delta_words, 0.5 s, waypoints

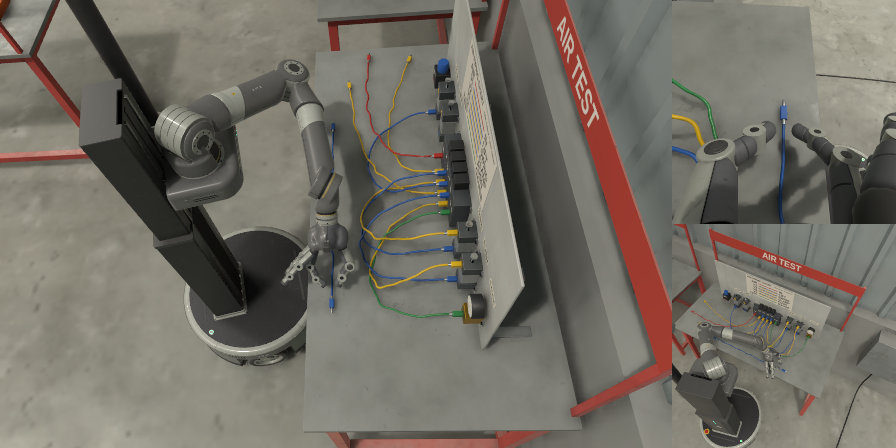R -125 1304 561, -2 75 -66, -100 0 3, 20, tips 0 -23 176, 30 125 157, 0 21 178, -30 125 157. Base. Camera 1368, -7 87 49, 100 8 0

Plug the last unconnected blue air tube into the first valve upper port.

R left 2 down 38 near 35 ccw 1t500500500m500500501r500500500 B500500500
